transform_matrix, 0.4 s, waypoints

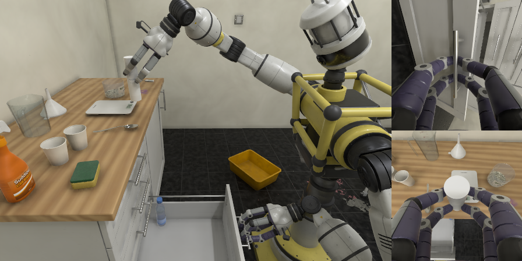R 948 -39 913, 66 9 -74, 15 -99 2, 36, tips 30 -30 234, 29 32 235, -29 26 234, -29 -24 233. L 404 198 219, 88 11 -47, 46 6 88, 0, tips 30 6 232, 29 -12 237, -29 -9 235, -29 9 233. Camera 561 958 1188, 9 -87 -48, -99 -11 0
right matrix: 0.733 0.149 0.663 0.948 0.121 -0.989 0.088 -0.039 0.669 0.016 -0.743 0.913; gripper: 0.036; thumb: 0.030 -0.030 0.234; index: 0.029 0.032 0.235; middle: -0.029 0.026 0.234; ring: -0.029 -0.024 0.233
left matrix: -0.122 0.464 0.877 0.404 0.992 0.057 0.108 0.198 0.001 0.884 -0.467 0.219; gripper: 0.000; thumb: 0.030 0.006 0.232; index: 0.029 -0.012 0.237; middle: -0.029 -0.009 0.235; ring: -0.029 0.009 0.233

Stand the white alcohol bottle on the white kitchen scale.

right matrix: 0.695 0.259 0.671 1.081 0.197 -0.966 0.168 -0.058 0.691 0.015 -0.722 0.912; gripper: 0.021; thumb: 0.029 -0.013 0.229; index: 0.029 0.007 0.226; middle: -0.029 0.011 0.228; ring: -0.029 -0.009 0.227
left matrix: -0.122 0.464 0.877 0.403 0.992 0.060 0.107 0.198 -0.003 0.884 -0.468 0.218; thumb: 0.030 -0.017 0.220; index: 0.029 0.034 0.210; middle: -0.029 0.033 0.211; ring: -0.029 -0.028 0.212
